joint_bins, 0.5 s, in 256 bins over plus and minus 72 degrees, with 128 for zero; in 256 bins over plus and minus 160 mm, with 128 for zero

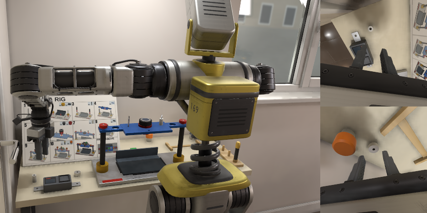R joints 69 31 -100 40 -66 50 123, 594 -283 49, 20 28 -94, -82 57 0, 40. L joints 85 88 -113 96 -93 62 -111, 332 496 116, 0 -1 -100, 87 -50 0, 33. Torso joints 477. Base. Camera -772 477 668, 88 -36 -30, -35 -93 8

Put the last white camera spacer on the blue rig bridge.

128 128 128 128 128 128 128 94 122 117 114 107 140 109 114 72 129 128 128 128
